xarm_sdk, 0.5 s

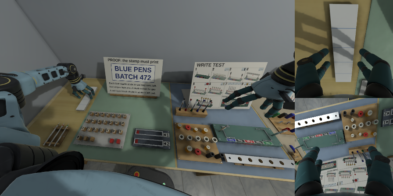R 435 -291 255, 0 0 -100, 0 100 0, 112, tips 19 -66 131, 19 66 131, -19 66 131, -19 -66 131. L 468 572 32, 0 0 -100, 19 -98 0, 72, tips 19 44 131, 19 -44 131, -19 -44 131, -19 44 131. Base. Head 15 50. Camera 128 21 567, 62 17 -77, 26 -97 0
right.set_servo_cartesian([435.3, -291.2, 254.9, -180.0, -0.1, 180.0])
right.set_gripper_position(850)
right.move_thumb(18.6, -65.9, 131.1)
right.move_index(18.6, 65.8, 131.2)
right.move_middle(-18.6, 65.7, 131.2)
right.move_ring(-18.6, -65.7, 131.2)
left.set_servo_cartesian([467.9, 572.2, 31.9, 179.7, 0.1, 10.8])
left.set_gripper_position(548)
left.move_thumb(18.6, 44.3, 131.1)
left.move_index(18.6, -44.0, 131.3)
left.move_middle(-18.6, -44.0, 131.3)
left.move_ring(-18.6, 44.1, 131.2)
base.move(0.0, 0.0, 0.0)
head.move(15.1, 49.9)

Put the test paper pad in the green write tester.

right.set_servo_cartesian([435.2, -291.1, 254.9, -180.0, -0.1, 180.0])
right.move_index(18.6, 65.7, 131.2)
left.set_servo_cartesian([468.7, 572.3, 13.4, 179.8, 0.0, 10.7])
left.set_gripper_position(549)
left.move_thumb(18.6, 44.8, 130.9)
left.move_index(18.6, -45.1, 131.0)
left.move_middle(-18.6, -45.1, 131.0)
left.move_ring(-18.6, 45.2, 130.9)
base.move(0.1, 0.3, 0.0)
head.move(15.1, 49.8)
